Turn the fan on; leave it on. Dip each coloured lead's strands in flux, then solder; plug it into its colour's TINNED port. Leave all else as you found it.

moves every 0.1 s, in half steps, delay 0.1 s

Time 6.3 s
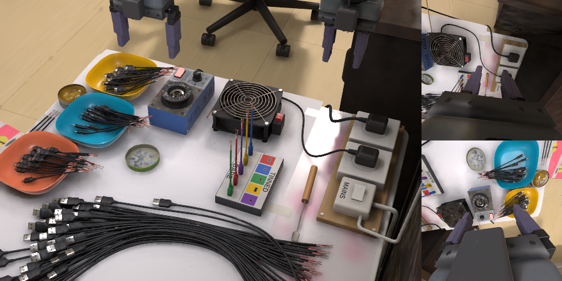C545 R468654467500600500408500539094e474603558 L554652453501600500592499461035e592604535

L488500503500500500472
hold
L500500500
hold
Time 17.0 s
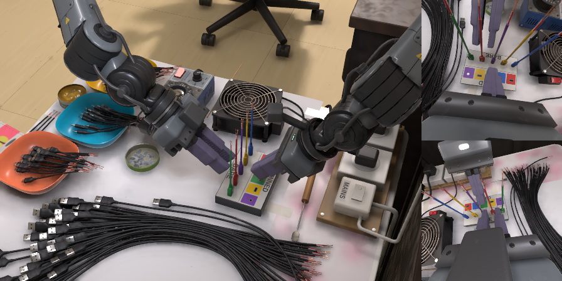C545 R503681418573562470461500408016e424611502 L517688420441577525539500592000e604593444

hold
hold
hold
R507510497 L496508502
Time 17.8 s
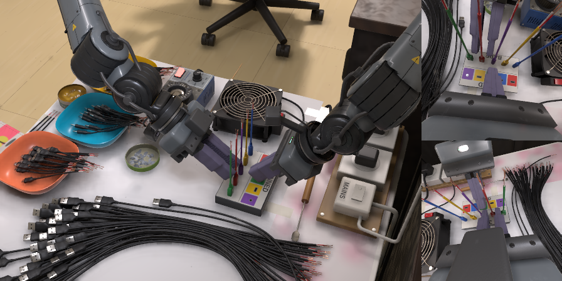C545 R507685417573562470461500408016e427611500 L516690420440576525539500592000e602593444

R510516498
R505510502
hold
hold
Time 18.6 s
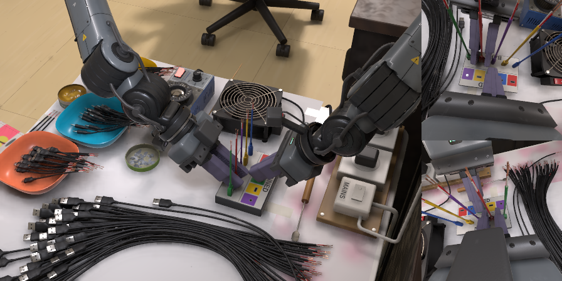C545 R509688415573562470461500408013e431612498 L516690420440575526539500592000e602592444

hold
hold
hold
hold
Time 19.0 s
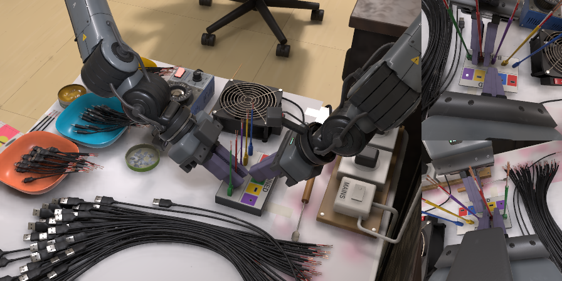C545 R509688415573562470461500408011e431612498 L516690420440575526539500592000e602592444

hold
hold
R497496503
R497492503
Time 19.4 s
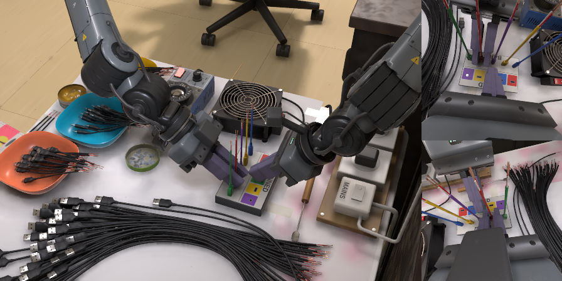C545 R509688415573562470461500408011e431612498 L516690420440575526539500592000e602592444

R497488503
R497486503
R497484503
R497486503
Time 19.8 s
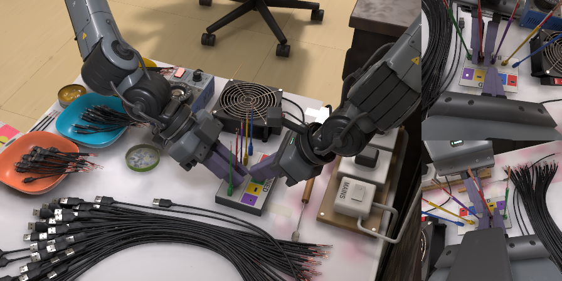C545 R509687416572562469461500408011e430612499 L516690420440575526539500592000e602592444

R497496503
hold
R501500502
hold
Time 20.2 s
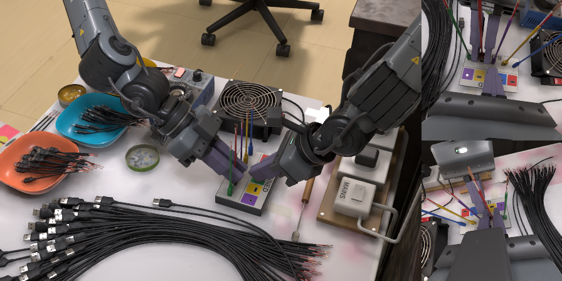C545 R509685416573562470461500408011e429612499 L516690420440575526539500592000e602592444

hold
hold
hold
hold
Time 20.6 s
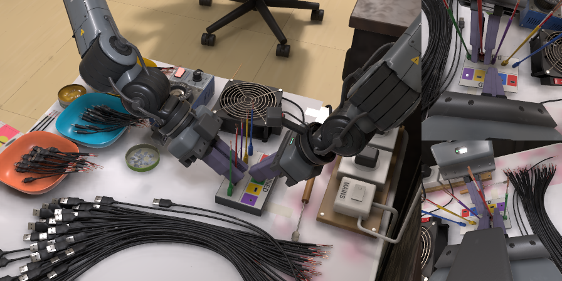C545 R509685416573562470461500408011e429612499 L516690420440575526539500592000e602592444

R492484506 L506512504
R482466510 L510498502e514490496
R461444516498498501500 L519480499e526474489
R445426523494494500500 L527460491
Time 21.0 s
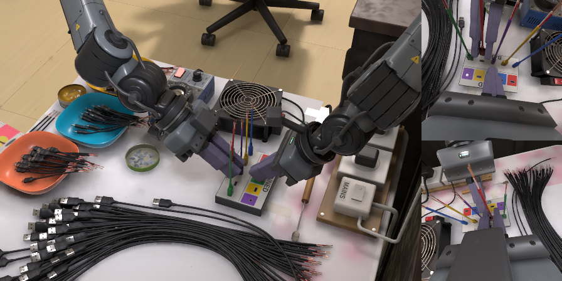C545 R507682417572562469461500408011e426612501 L517690420440576525539500592000e603592443

R431422527477484501500 L531450485
R424426532456474503500 L531448487
R426442540440468506500 L527444493
R430460546428464510500 L522442500
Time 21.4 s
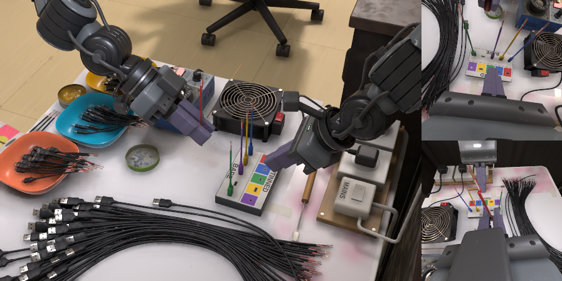C545 R493665422575558467472482406011e410605511 L523680417441577524538500592000e612585442

R436480548419462514500 L513448501
R439492551414462516500 L507462501
R440498553413466519500 L503480501
R440500553412470522500
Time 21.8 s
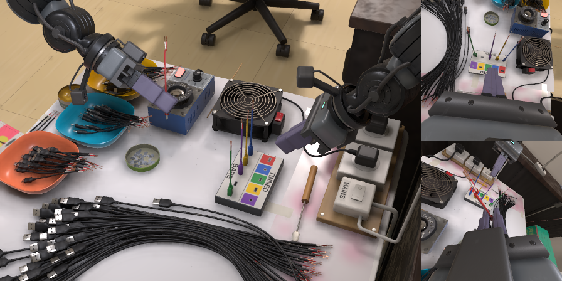C545 R479659433580544459501430428011e397595525 L527668417441577524538500592000e619579442

R440500553410474524500
R441498551409480527500
R441498551410482529500
R442498552411486531500
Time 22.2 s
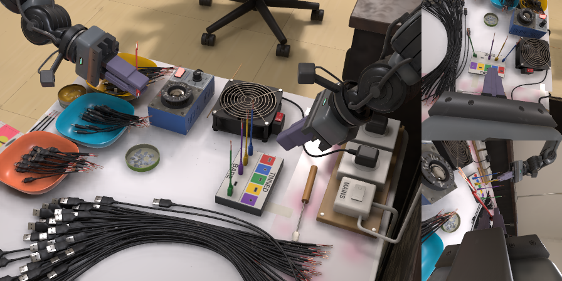C545 R465658445582528450527404490011e390586536 L527668418441577525539500592000e620579442

R442498552409490531500
R442498552408494534500
R441500551410498538500 L500500500
R444504552414500538500
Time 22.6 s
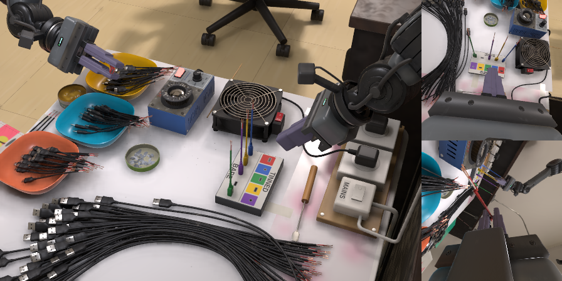C545 R452658457581512443548430553011e388581542 L527668418441577525539500592000e620579442

R448518546426502535500
R456536540440502532500
R467550531457500527500
R478552520473500518500
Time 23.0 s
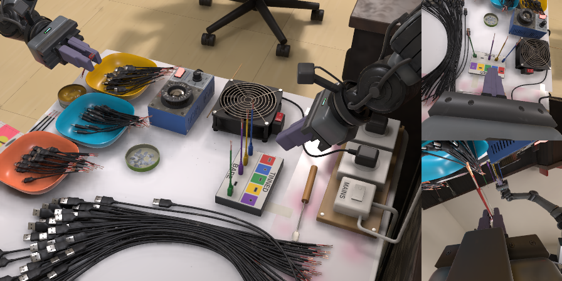C545 R441662467579501439560484578011e390584546 L527668418441577525539500592000e620579442

R488546507487500510500
R496536502
R499520498
hold
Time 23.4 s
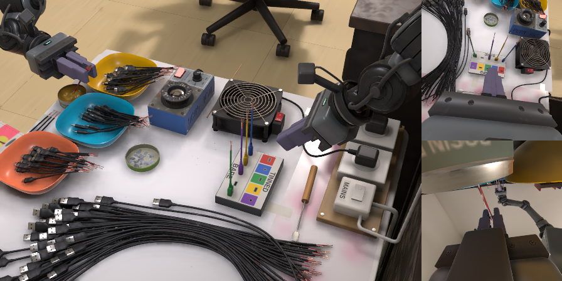C545 R437671470579500439561500579011e396592544 L527668418441577525539500592000e620579442

hold
hold
hold
hold
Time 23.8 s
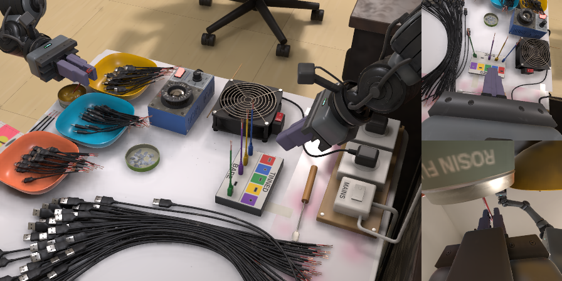C545 R437672470579500439561500579011e396593544 L527668418441577525539500592000e620579442

hold
hold
R500498500
R500484500
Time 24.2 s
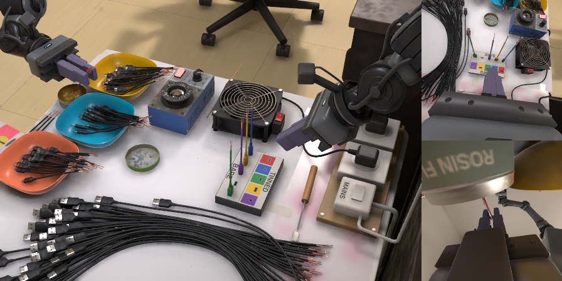C545 R437672470579500439561500579011e396593544 L527668418441577525539500592000e620579442

R501466497
R512442493
R532424489
R569430484500496500500
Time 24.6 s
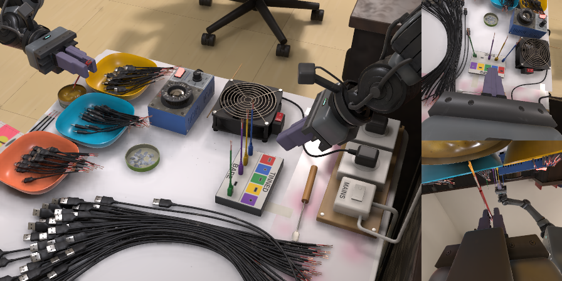C545 R439665469579500439561500579011e392586545 L527668418441577525539500592000e620579442

R602448479
R619462474499494498500
R621474473500494500500
R618488472500494500500
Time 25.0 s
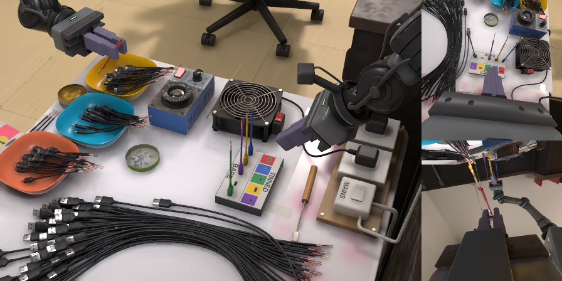C545 R459652465581500441559500581011e387581543 L527668418441577525539500592000e620579442

R615498474500494500500
R612500473500494500500
R602504475
R569520484501498502500
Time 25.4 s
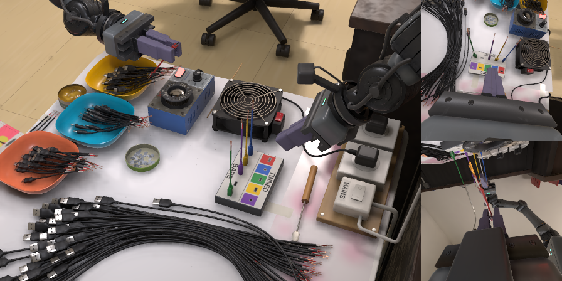C545 R484651458583500445555500583011e393590538 L527668418441577525539500592000e620579442

R536536492501498502500
R512538497
R502530499
R498518501
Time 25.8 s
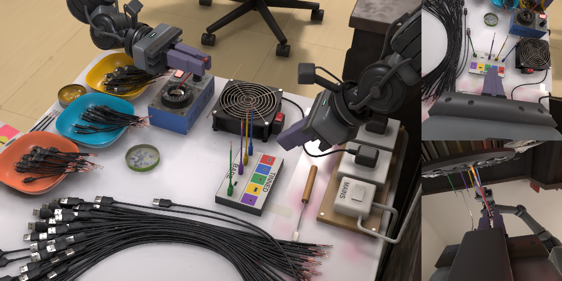C545 R495657456584500446554500584011e399598534 L527668418441577525539500592000e620579442

hold
hold
hold
hold
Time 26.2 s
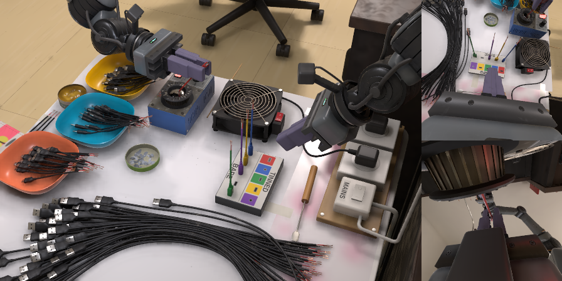C545 R495659456584500446554500584011e400599534 L527668418441577525539500592000e620579442

hold
hold
hold
hold
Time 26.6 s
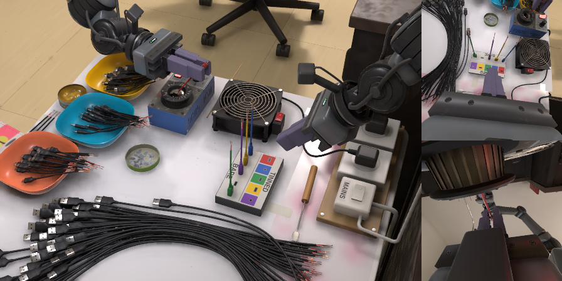C545 R495659456584500446554500584011e400599534 L527668418441577525539500592000e620579442

hold
hold
hold
hold
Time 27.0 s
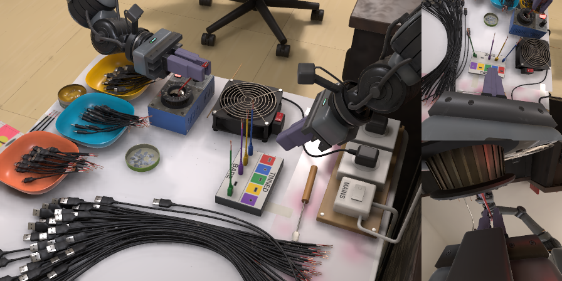C545 R494659456584500446554500584011e400599534 L527668418441577525539500592000e620579442

hold
hold
hold
hold
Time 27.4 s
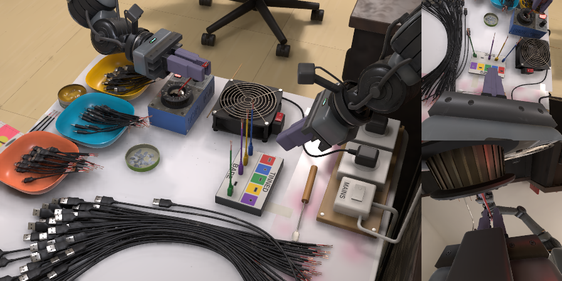C545 R494659456584500446554500584011e400599534 L527668418441577525539500592000e620579442

R502500499
hold
hold
hold
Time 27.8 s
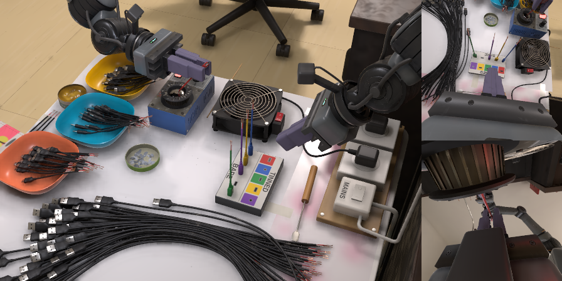C545 R495659456584500446554500584011e400599534 L527668418441577525539500592000e620579442

R500484500
R499468498504500498500
R498462490520500492500
R499464481543502484500
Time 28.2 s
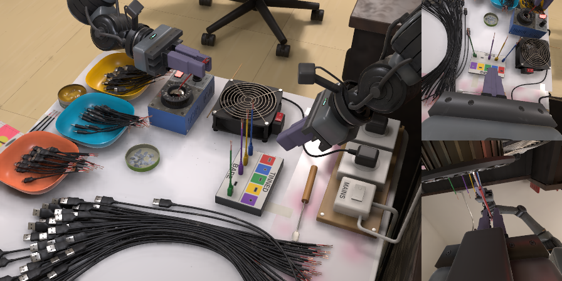C545 R495656456584501446554499584011e399597534 L527668418441577525539500592000e620579442

R500468474570504475500
R504476472591504469500
R508486477600508465500
R510496483604512463500
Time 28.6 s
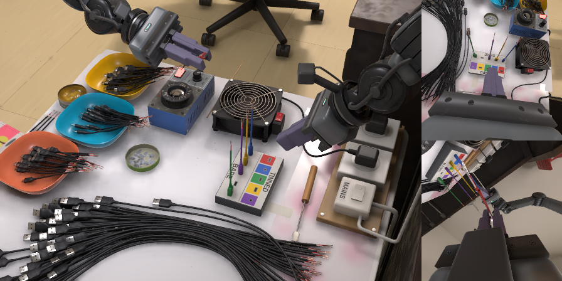C545 R495649451584512447551450570011e395593534 L527668418441577525539500592000e620579442

R514500486606518464500
R514500486605522467500
R513500484604526468500
R513500484604530470500
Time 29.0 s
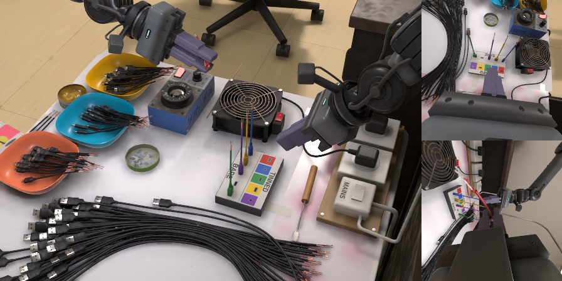C545 R497648447583529453535406503011e395594532 L527668418441577525539500592000e620579442

R514500486603534472500
R514500486600538474500
R514502486598544476500
R515502485598546481500
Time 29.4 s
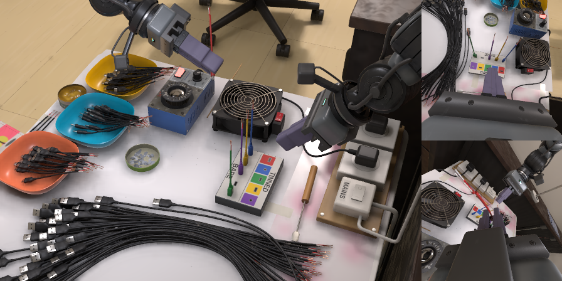C545 R500648444580545461505429430011e398597527 L527668418441577525539500592000e620579442

R528500478586546484500
R544502471572542490500
R567504468550530494500
R580506462527516497500
